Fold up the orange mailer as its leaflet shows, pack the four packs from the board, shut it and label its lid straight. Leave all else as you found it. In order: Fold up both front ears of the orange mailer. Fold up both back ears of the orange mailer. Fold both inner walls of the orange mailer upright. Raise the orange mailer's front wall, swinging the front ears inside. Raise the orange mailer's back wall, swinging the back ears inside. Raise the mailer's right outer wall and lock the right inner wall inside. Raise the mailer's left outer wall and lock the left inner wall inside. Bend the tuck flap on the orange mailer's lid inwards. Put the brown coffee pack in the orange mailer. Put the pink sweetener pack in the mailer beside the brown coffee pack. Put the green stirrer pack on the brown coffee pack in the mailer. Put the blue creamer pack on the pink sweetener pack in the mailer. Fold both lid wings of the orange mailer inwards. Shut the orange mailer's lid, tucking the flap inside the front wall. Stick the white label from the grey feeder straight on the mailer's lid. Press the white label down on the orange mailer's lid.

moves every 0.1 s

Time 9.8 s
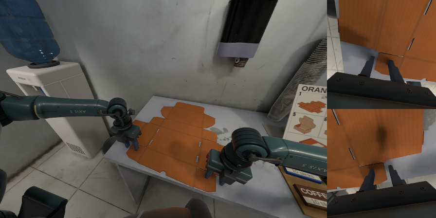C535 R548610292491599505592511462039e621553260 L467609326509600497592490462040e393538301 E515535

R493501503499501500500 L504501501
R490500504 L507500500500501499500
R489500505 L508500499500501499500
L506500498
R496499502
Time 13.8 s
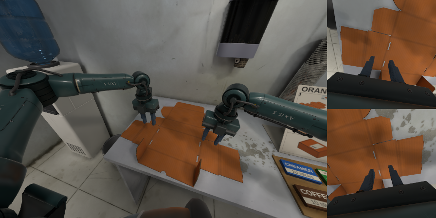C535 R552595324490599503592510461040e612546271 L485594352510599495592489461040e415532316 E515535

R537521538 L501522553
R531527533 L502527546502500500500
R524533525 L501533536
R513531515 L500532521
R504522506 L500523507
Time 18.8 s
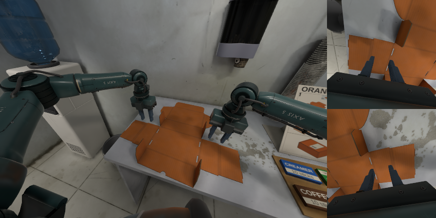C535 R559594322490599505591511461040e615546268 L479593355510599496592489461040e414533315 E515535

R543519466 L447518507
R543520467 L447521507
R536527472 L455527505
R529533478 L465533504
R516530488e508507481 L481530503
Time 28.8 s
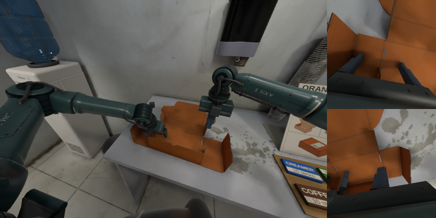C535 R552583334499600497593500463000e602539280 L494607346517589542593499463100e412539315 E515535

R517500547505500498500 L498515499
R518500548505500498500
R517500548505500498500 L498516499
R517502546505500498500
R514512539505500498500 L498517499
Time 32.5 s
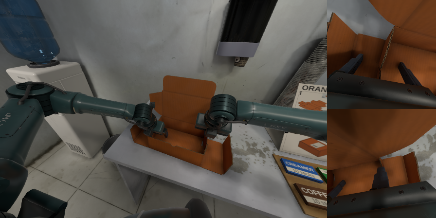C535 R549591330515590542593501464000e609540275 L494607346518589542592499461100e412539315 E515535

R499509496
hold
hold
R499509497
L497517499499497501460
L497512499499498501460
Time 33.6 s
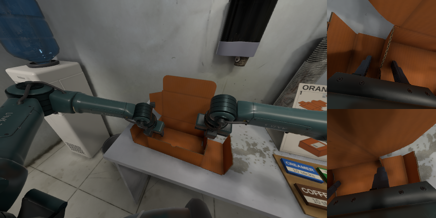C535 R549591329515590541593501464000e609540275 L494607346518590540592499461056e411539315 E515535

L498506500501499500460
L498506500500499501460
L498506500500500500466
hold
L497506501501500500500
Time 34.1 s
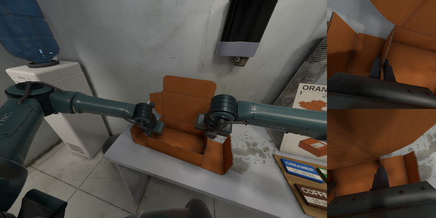C535 R549591329515590541593501464000e609540275 L494607346517590541592499462012e411539315 E515535

hold
hold
hold
L498510501
R499507498498500500540 L498513501
R500498498495500502540 L498514501
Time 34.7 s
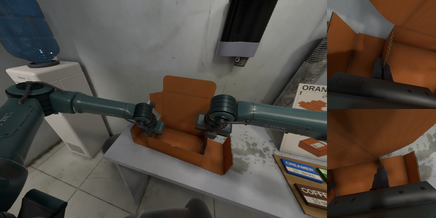C535 R549591329515590541593501464000e609540275 L494607346517590540592500461003e412539315 E515535

R501487496492500504540
R506482492489500507540
R507484487486500509540
R508490485485500510540
R507494486485500510540
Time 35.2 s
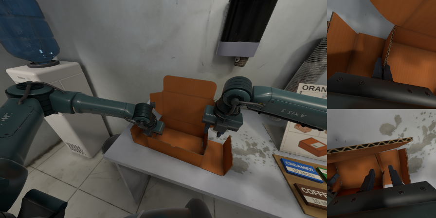C535 R551584324505597525593504464039e613538271 L494607346518590540592499461003e412539315 E515535

R507496487485500511540
R506496488486500510540
R504498493491500506540
R501500498496500502539
hold
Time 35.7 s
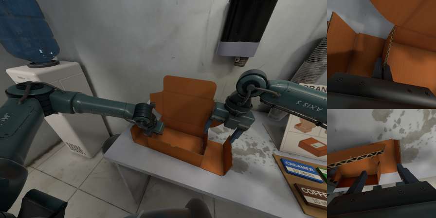C535 R554582318490599505592511462084e616539268 L494607346518590540592499461003e412539315 E515535

hold
hold
hold
R504516498
R507531495500501500500
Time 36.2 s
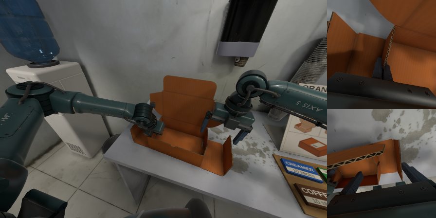C535 R555584318490599505592511462110e616540268 L494607346518590540592499461003e412539315 E515535

R505539496
R501538499
R500538501
R500538501e500512499
R500530501e499509500 Le501503501
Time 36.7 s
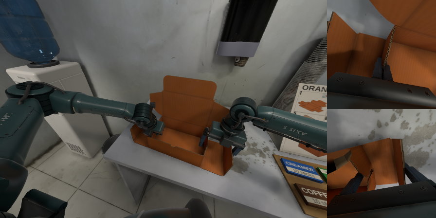C535 R556602316490599504592511461110e618549265 L494607346518590541592499461003e412539315 E515535

R500520501
R500511501
hold
hold
hold
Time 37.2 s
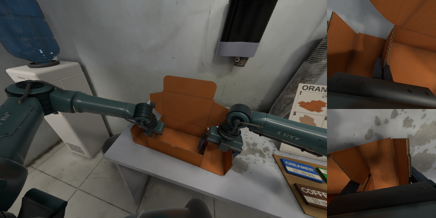C535 R556608316492600504592510461109e617550266 L494607346518590541592499461003e412538315 E515535

R497505502
R494504504
R491503505500501502500
R489501505
R491498504
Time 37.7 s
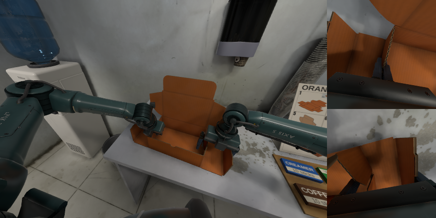C535 R554608317492600504591509460110e616550268 L494607346518590541592499461003e412538315 E515535

R495494503
R496490502
R496489502
R495489502
R494488503
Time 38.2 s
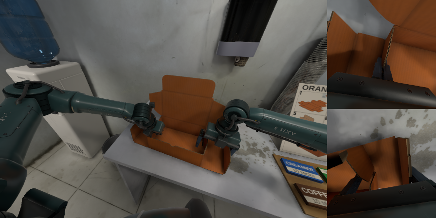C535 R553604318491600504591510460110e615549268 L494607346519589540592498460003e411539315 E515535

R491483504500499500500
R488479505499499498500
R484479507498500497500
R481481508498500496500
R479484509498500497500
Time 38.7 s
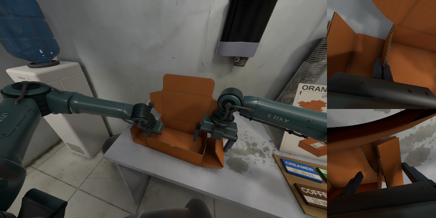C535 R549595320497600502592503461110e610544274 L494606346519589542592499461003e411539315 E515535

R479488510498500497500
R478492510
R476497511
R475503511
R476507511501500503500
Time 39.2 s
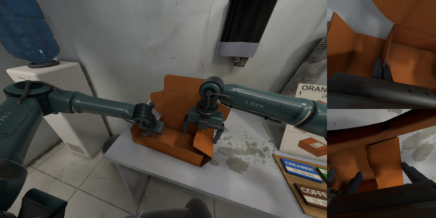C535 R540590324502600499592498460110e599540283 L494607346519589542592499461003e411539315 E515535

R484507507503500509500
R492506504506500516500
R498504502508500521500
R499504501508500522500
R500504501508500521500
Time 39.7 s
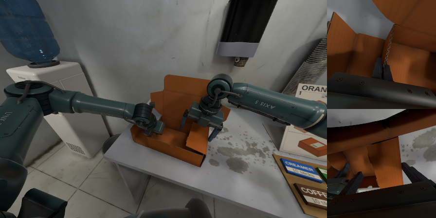C535 R535586326483598508590519461109e605543279 L494607346519589542592499461003e412539315 E515535

R501504501508500521500
R501505500508500521500
R502506500507500519488
R503510500505500514500
R504513500502500507485
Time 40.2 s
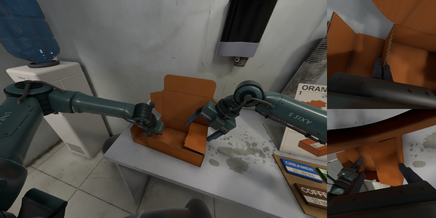C535 R537583325457588520581548466096e616550267 L494607346518589542592499461003e412538315 E515535

R505515499
R504514499500500502487
R506516499
R505515499500499502486
R506516499
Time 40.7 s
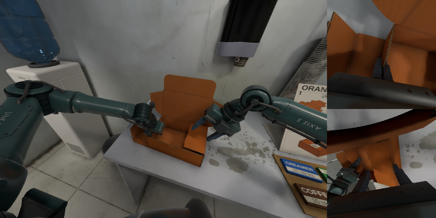C535 R540585324455587520580549466059e619551264 L494607346518589542592499461002e412538315 E515535

R504515499500500502487
R506516499
R504515500
R503515500
R502515500498500498500
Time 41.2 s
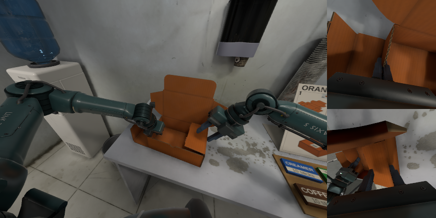C535 R542586323453586521579551466044e621553261 L494607346518589542592499461003e412539316 E515535

R500517501496500492500
R499519501493500487500
R500521501492500484500
R500522501492500483496
R500523501491500482500
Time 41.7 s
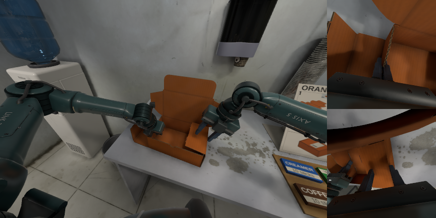C535 R542587323472595513587531462039e615548270 L494607347518589542592499461003e412539316 E515535

R500524501492500483500
R502530500492500484500e481498517
R504538499493500487492e484503513
R504540499495500491500
R503524500498499495500
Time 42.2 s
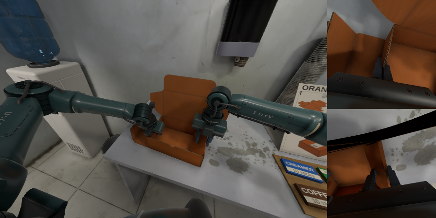C535 R543598322497600501592503460032e605546278 L494607346518589541592499461003e411538315 E515535

R503515500499500497500
R502507500500500499500
hold
hold
R504503503505499494506
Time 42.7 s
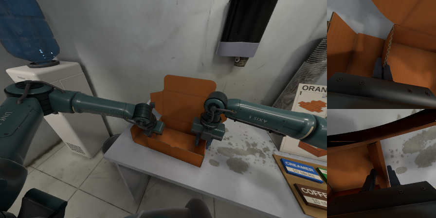C535 R544601322500600500592500461032e605547278 L494607346518589541592499461003e412538315 E515535

R507505504510498488500
R508506505512498485500
R509506505512498484500
R510507505512498484500
R511508505512499484500
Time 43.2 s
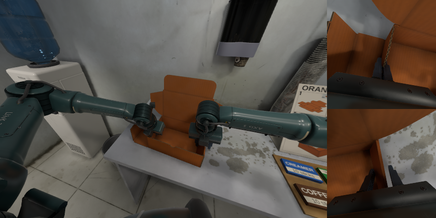C535 R547603323523595521592486463039e602544281 L494607346518589541592499461003e412538315 E515535

R511508505512499484500
R511507505512498484496
R509505504507499490500
R507504503502500495496
R505503502500501498500
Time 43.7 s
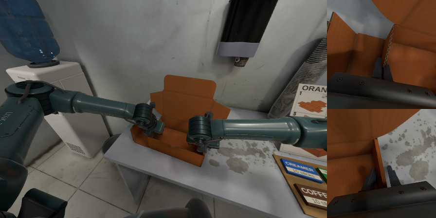C535 R549604325538585536590476463033e598543283 L494607346518589541592499461002e412538315 E515535

R505502502500501498496
hold
R505502502500501498496
hold
R505502501500501498496
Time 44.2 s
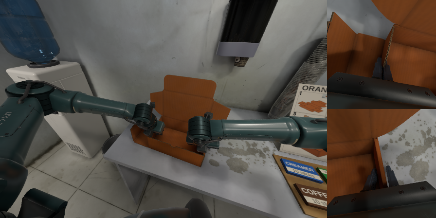C535 R549605325538585536590476463027e598543283 L494607346518589541592499461002e412538315 E515535

hold
R505501501500501498496
hold
R505501501500501498496
R505501501500501498505
